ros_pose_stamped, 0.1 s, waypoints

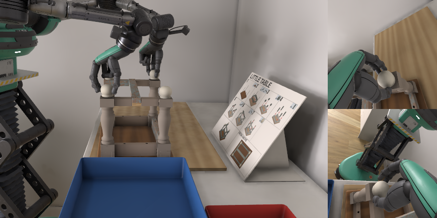R 471 -114 252, 0 0 -100, -99 16 0, 37, tips 15 21 125, 24 72 125, 6 72 125, -10 40 66, -21 39 60. L 522 225 252, 0 -1 -100, 60 -80 1, 36, tips 15 -20 124, 24 -72 126, 6 -71 125, -10 -40 66, -21 -39 59. Base. Camera 855 -970 459, -22 94 -27, 97 24 4
right_pose: {position: {x: 0.4714, y: -0.1135, z: 0.2521}, orientation: {x: -0.648, y: 0.762, z: -0.002, w: 0.001}}
right_gripper: {position: 0.0365}
right_thumb: {thumb_x: 0.0148, thumb_y: 0.0206, thumb_z: 0.1245}
right_index: {index_x: 0.0240, index_y: 0.0721, index_z: 0.1250}
right_middle: {middle_x: 0.0059, middle_y: 0.0723, middle_z: 0.1253}
right_ring: {ring_x: -0.0098, ring_y: 0.0401, ring_z: 0.0660}
right_little: {little_x: -0.0210, little_y: 0.0389, little_z: 0.0596}
left_pose: {position: {x: 0.5215, y: 0.2248, z: 0.2522}, orientation: {x: 0.948, y: 0.318, z: -0.001, w: 0.004}}
left_gripper: {position: 0.0360}
left_thumb: {thumb_x: 0.0146, thumb_y: -0.0204, thumb_z: 0.1243}
left_index: {index_x: 0.0236, index_y: -0.0716, index_z: 0.1256}
left_middle: {middle_x: 0.0062, middle_y: -0.0711, middle_z: 0.1253}
left_ring: {ring_x: -0.0099, ring_y: -0.0402, ring_z: 0.0658}
left_little: {little_x: -0.0211, little_y: -0.0391, little_z: 0.0594}
base: {forward: 0.0000, left: 0.0000, turn_left: 0.000}

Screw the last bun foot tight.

right_pose: {position: {x: 0.4713, y: -0.1130, z: 0.2520}, orientation: {x: -0.623, y: 0.782, z: -0.002, w: 0.000}}
right_gripper: {position: 0.0341}
right_thumb: {thumb_x: 0.0149, thumb_y: 0.0191, thumb_z: 0.1245}
right_index: {index_x: 0.0240, index_y: 0.0681, index_z: 0.1250}
right_middle: {middle_x: 0.0064, middle_y: 0.0698, middle_z: 0.1253}
right_ring: {ring_x: -0.0099, ring_y: 0.0402, ring_z: 0.0656}
right_little: {little_x: -0.0215, little_y: 0.0398, little_z: 0.0584}
left_pose: {position: {x: 0.5217, y: 0.2250, z: 0.2525}, orientation: {x: 0.958, y: 0.288, z: -0.002, w: 0.003}}
left_gripper: {position: 0.0203}
left_thumb: {thumb_x: 0.0151, thumb_y: -0.0239, thumb_z: 0.1238}
left_index: {index_x: 0.0236, index_y: -0.0693, index_z: 0.1255}
left_middle: {middle_x: 0.0062, middle_y: -0.0697, middle_z: 0.1253}
left_ring: {ring_x: -0.0100, ring_y: -0.0399, ring_z: 0.0656}
left_little: {little_x: -0.0208, little_y: -0.0391, little_z: 0.0595}
base: {forward: 0.0000, left: 0.0001, turn_left: 0.000}
